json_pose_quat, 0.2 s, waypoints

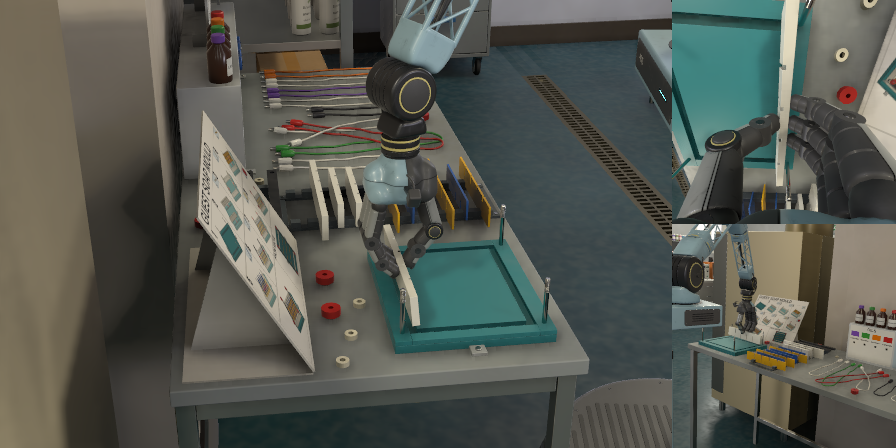R 611 390 966, 0 4 -100, 98 21 0, 6, tips 0 -16 175, 30 14 178, 0 13 178, -30 13 177. Base. Camera 571 1829 1736, 9 -89 -44, -100 -9 -2
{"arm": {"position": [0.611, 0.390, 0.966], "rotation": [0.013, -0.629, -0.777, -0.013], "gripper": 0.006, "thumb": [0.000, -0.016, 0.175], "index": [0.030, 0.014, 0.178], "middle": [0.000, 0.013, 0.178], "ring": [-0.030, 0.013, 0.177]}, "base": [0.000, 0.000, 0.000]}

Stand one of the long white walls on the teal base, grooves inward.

{"arm": {"position": [0.612, 0.391, 0.961], "rotation": [0.014, -0.629, -0.777, -0.013], "gripper": 0.000, "thumb": [0.000, 0.006, 0.164], "index": [0.030, 0.003, 0.174], "middle": [0.000, 0.002, 0.173], "ring": [-0.030, 0.002, 0.173]}, "base": [0.001, 0.000, 0.000]}
